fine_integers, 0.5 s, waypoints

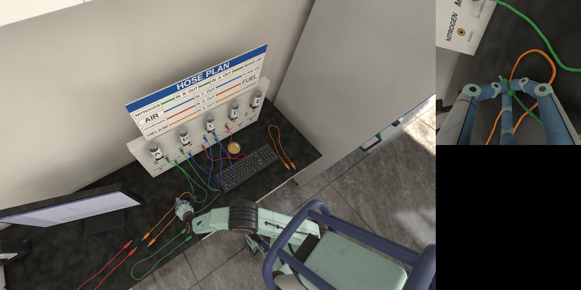R 480 433 34, 75 6 -66, -66 -6 -75, 9, tips 0 -11 143, 13 4 144, -13 4 144. Base. Camera 166 381 1216, 39 -25 -89, -53 -85 1
47954,43349,3384,-17886,16291,-7399,929,0,-1076,14291,1252,444,14398,-1320,432,14365,0,0,0

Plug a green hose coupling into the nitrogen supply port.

47936,43332,5209,-17897,16300,-7401,0,0,-960,14195,290,292,13961,-221,249,13874,-3,-11,1
